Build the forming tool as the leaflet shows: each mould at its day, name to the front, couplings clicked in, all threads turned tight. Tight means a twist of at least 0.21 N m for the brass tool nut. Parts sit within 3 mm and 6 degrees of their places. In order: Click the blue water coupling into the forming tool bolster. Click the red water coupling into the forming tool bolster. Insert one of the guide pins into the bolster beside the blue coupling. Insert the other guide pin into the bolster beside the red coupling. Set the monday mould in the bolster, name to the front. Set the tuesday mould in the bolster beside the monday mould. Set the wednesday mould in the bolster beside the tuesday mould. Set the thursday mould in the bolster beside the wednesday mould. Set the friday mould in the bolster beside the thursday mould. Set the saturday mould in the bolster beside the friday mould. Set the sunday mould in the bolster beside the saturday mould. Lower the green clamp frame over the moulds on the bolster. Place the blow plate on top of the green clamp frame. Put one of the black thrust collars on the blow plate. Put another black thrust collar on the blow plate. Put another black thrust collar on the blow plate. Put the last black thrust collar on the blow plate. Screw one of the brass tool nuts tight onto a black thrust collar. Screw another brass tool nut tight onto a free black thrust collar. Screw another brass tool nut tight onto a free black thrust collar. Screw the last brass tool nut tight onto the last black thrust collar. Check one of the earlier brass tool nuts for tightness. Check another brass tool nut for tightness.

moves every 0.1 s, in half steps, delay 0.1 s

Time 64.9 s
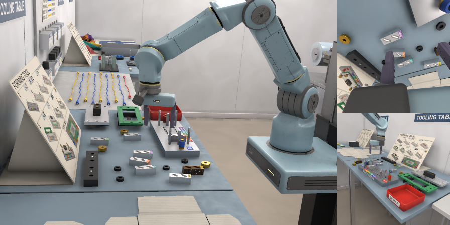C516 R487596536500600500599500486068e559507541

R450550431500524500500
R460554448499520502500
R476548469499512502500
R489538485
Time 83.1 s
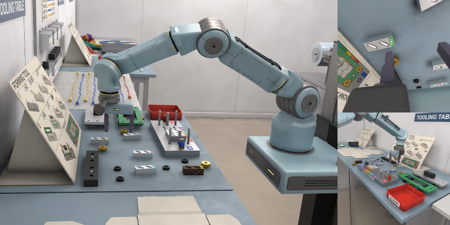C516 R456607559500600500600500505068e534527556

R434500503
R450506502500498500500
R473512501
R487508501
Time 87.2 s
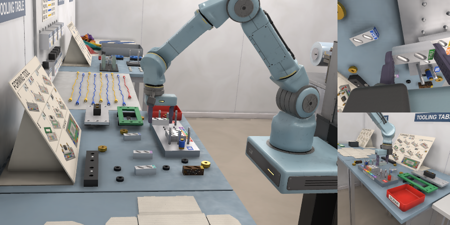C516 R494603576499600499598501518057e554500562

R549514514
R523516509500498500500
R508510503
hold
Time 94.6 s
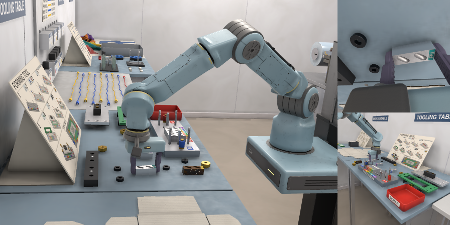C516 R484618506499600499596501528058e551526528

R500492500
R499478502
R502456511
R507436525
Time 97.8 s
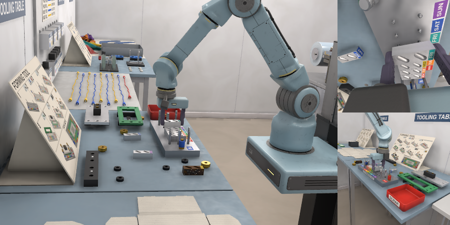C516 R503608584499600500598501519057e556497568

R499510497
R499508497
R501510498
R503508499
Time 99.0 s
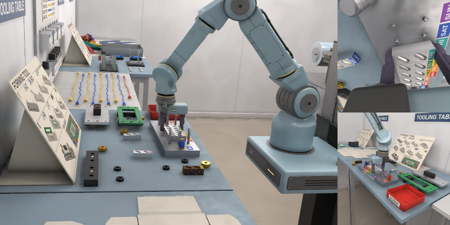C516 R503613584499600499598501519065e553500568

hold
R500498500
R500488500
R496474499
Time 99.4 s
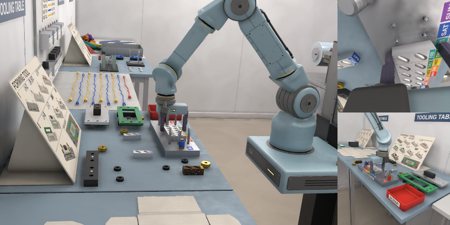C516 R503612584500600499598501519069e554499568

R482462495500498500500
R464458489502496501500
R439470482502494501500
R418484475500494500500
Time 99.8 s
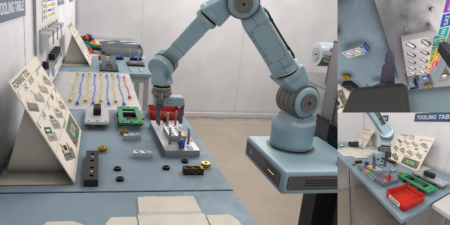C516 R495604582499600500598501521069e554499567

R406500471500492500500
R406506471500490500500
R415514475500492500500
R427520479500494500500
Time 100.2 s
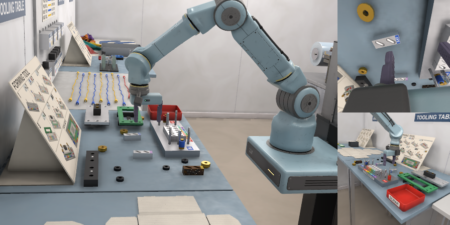C516 R475605576500600500596500527069e543510564

R451522486
R476522493499498502500
R489514498
hold
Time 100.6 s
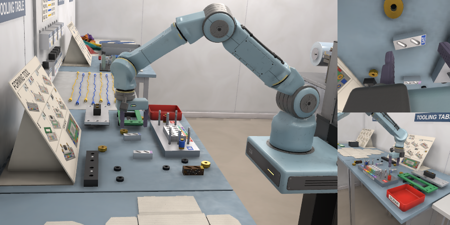C516 R468609574500600499596501529069e538517564

hold
hold
R501508498
R501516498502498501500
R499524497
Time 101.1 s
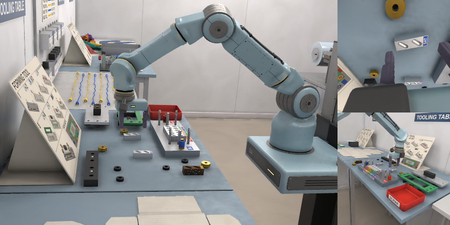C516 R468610573499600500596501529069e538517564

R499526497500500500500
R501524498
R500518500
R500516500
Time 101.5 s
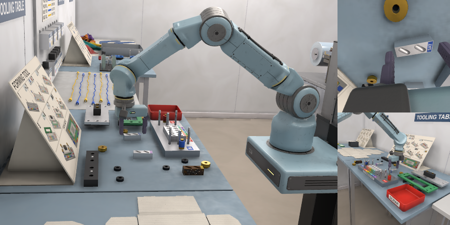C516 R468615573499600500595501530069e536520563

R500516500
R503512502
R505508503
hold
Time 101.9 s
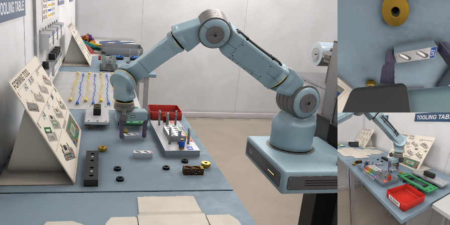C516 R469618573499600500595501530069e535521563

R501502498
hold
hold
R500500500500500500460
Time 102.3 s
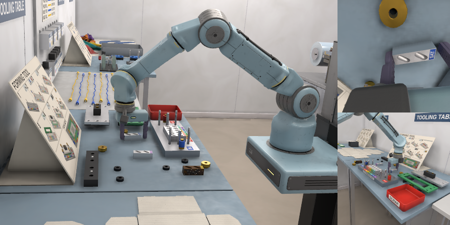C516 R469618573499600500595501530069e535521563

R500500500500500500460
R500500500500500500460
R500500500500500500460
R500500500500500500490
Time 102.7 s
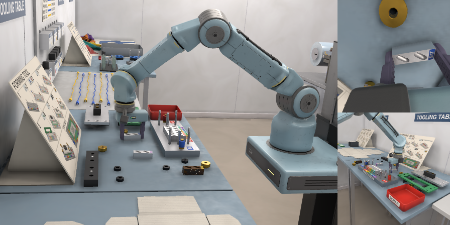C516 R469618573499600500595501530058e535521563

R500500500500500500490
R500498500500500500490
R502486501
R505472503
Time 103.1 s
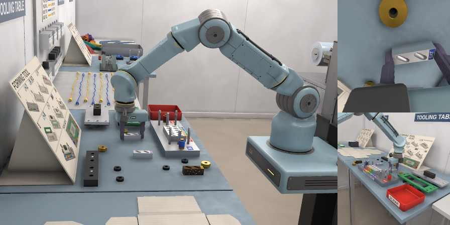C516 R469618573499600500595501530058e536520563

R518456510500502500500
R533444516
R557446527500506500500
R574460537501508498500
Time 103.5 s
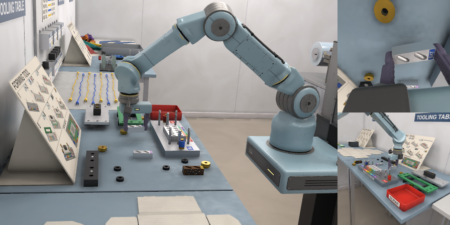C516 R473609575499600500596501529057e540514564

R584474541501508498500
R587484543501508498500
R582494540500508500500
R569502533498506499500
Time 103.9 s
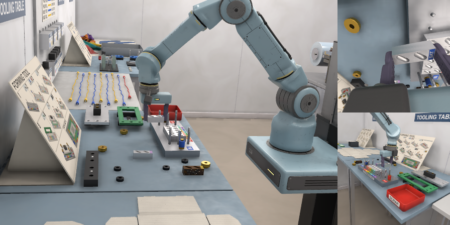C516 R492603585499600500598501522057e554499569

R547510523499504497500
R527514514501504498500
R511512505
R503504502
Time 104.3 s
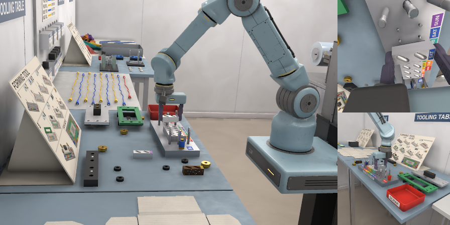C516 R501605589499600500598500519057e556497570

hold
hold
R501506503
R499514504
R498518503498500499500
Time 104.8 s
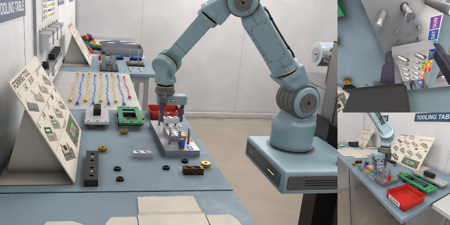C516 R502606589499600500598500519057e556497570

R500514500
R501512498
R501512496
R499510497
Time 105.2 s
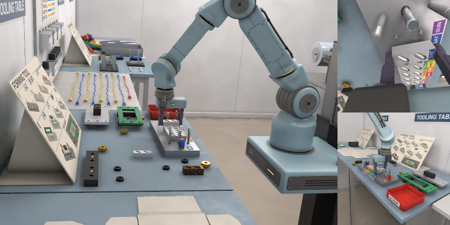C516 R502610590500600500598500519057e553499571

R501508498
R500508500
R500508500
R500508500
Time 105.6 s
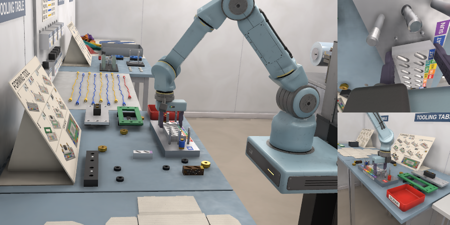C516 R501611589500600500598500519057e552500571

R500506500
hold
hold
R500502500500500500511
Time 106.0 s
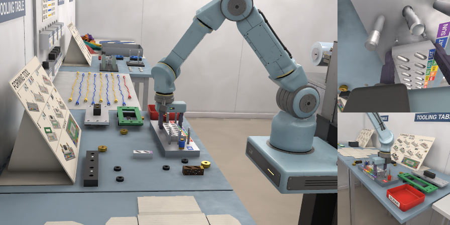C516 R501612589500600500598500519057e552500571

hold
hold
hold
R500492500
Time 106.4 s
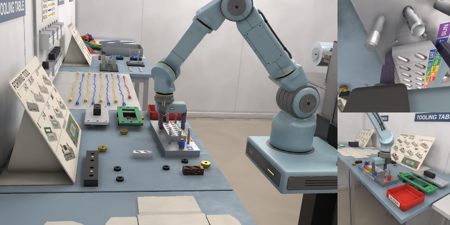C516 R501613589500600500598500519069e552500571

R498478499
R493458485
R486444468
R477442445500502500500
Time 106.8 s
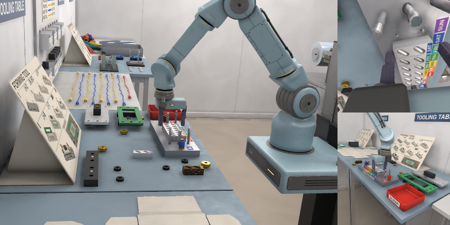C516 R500606587500600500598500519069e556497569

R469450425500504500500
R462462408502504501500
R461474402502504501500
R459484401500504500500
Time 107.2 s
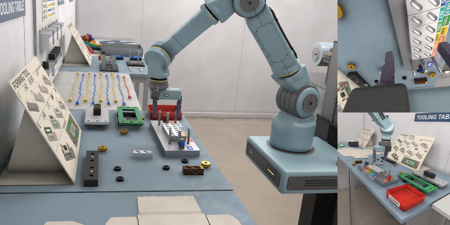C516 R493596570499600500599501516069e559498559

R457492400500504500500
R459504401500504500500
R461518402499504502500
R464536415
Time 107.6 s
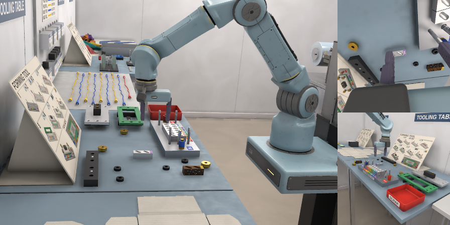C516 R485595549500600500599500513069e555506549

R473554433500502500500
R484558460
R493548483
R498530496
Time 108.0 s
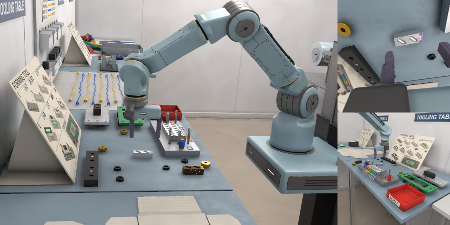C516 R479606536500600500599500512069e549515542

hold
hold
hold
hold
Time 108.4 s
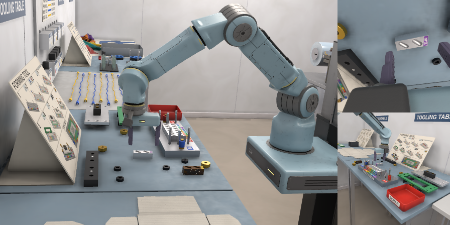C516 R479609536500600500599500512069e549516542

R500508500
R501518498
R502524497
R501524498499500502500
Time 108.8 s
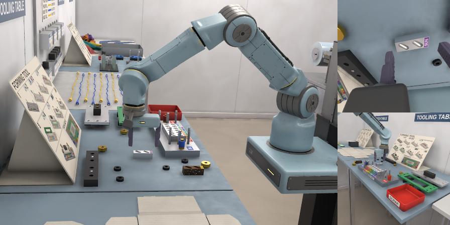C516 R479611536500600500599500512069e548517541

R502522501
R502520501
R501518498
R501516498
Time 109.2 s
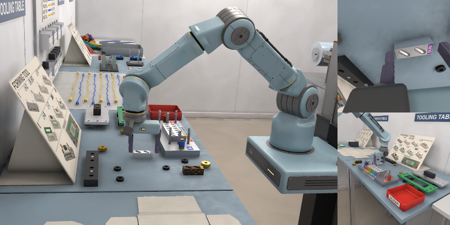C516 R480616536499600500599501512069e547519541

R503512499
R504508501
hold
hold
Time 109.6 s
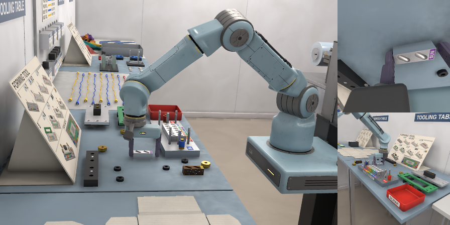C516 R480618536499600500599501512069e547520541

hold
R500500500500500500460
R500500500500500500460
R500500500500500500460
R500500500500500500460
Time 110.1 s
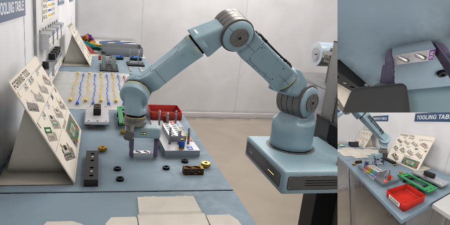C516 R480618536499600500599501512058e547519541

R500500500500500500490
R500500500500500500490
R500492500500500500490
R501478503
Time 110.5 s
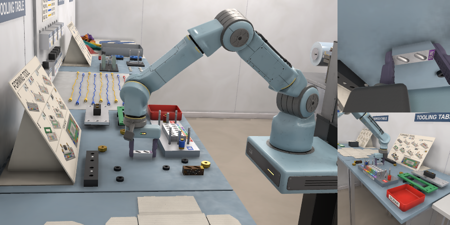C516 R480618536499600500599501512058e547519541

R505458513
R511440530
R519436554
R525446576499498497500
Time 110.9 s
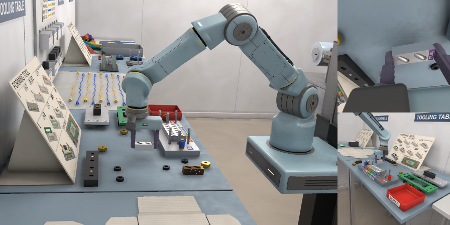C516 R482610539499600500599502512057e550514543

R531462592499496497500
R534476599500496500500
R536486603500496500500
R536494600501496498500
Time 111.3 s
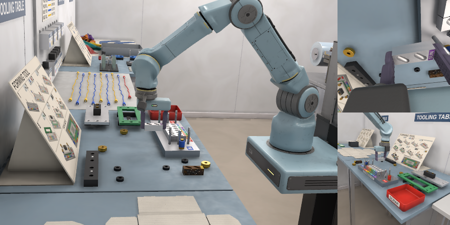C516 R489601560499600499599501515057e555501557

R536498600
R536498603500496500500
R534502599
R530510586500498500500
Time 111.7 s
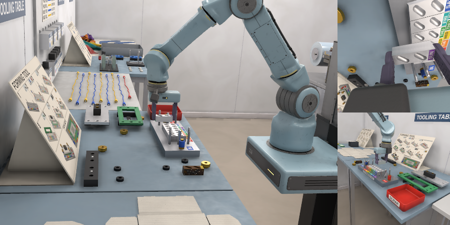C516 R496600580499600499599501517057e557497566

R523520565501498498500
R513526538
R506524516
hold
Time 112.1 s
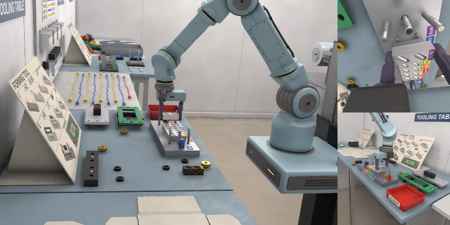C516 R501605594500600499598500518057e555497574

R499502502
hold
R500500500
R499500502
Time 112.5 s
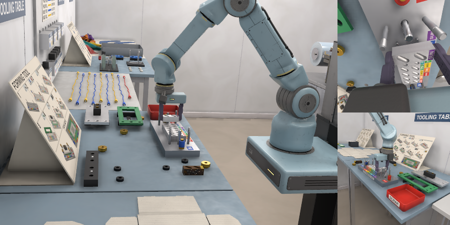C516 R501606595500600500598500518057e555497574

R495502504
R492506504500498500500
R496508502
R500510500
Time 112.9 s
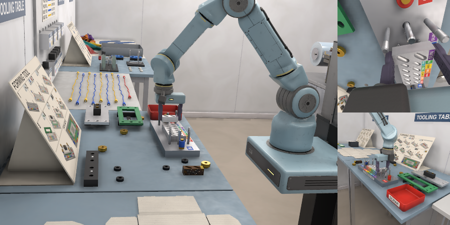C516 R500606595500600500598500519057e554498574

R501512498
R499514497
R499514497
R501512498
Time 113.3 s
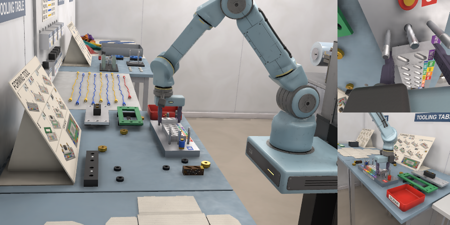C516 R500609595500600500598500519057e552499574

R501508498
R501506498
R500506500
R500508500
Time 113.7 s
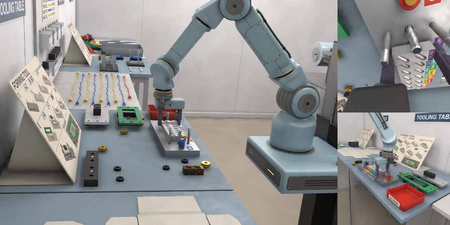C516 R500611595500600500598500519057e551500574

R500508500
R500506500
hold
hold
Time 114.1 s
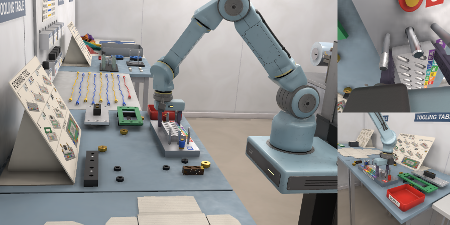C516 R500612595500600500598501519057e550501574

R500500500
hold
hold
hold
R500500500500500500511
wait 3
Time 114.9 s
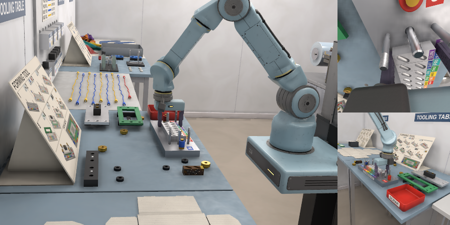C516 R500612595499600500598501519069e550501574

R500494500
R498482499
R494460501
R493434507
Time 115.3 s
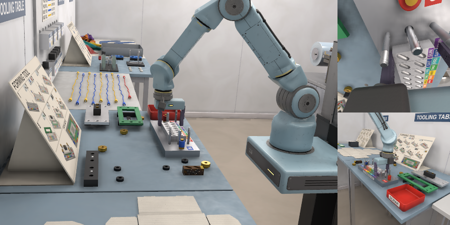C516 R500610595500600500598500519069e553499574

R486420520500502500500
R473424539
R456444560500502500500
R444476578500502500500
